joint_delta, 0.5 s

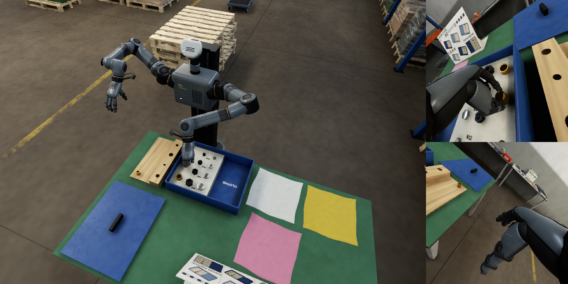R joints 80 129 -63 123 -71 63 -162, 429 -331 1060, 0 0 -100, 100 0 0, 96, tips 17 -13 122, 29 106 123, 6 107 125, -18 107 121. L joints 103 75 -103 126 63 -76 108, 571 189 918, -1 0 -100, -87 -50 1, 11, tips 17 -26 123, 25 -63 125, 6 -45 63, -14 -43 56. Torso joints 533. Base. Camera 1229 587 1985, -61 -23 -76, -38 92 3

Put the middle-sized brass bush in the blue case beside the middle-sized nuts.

R500500500500500500500500 L493497498500492503505489t504485496i499515495m500500500r500500500 B500500500
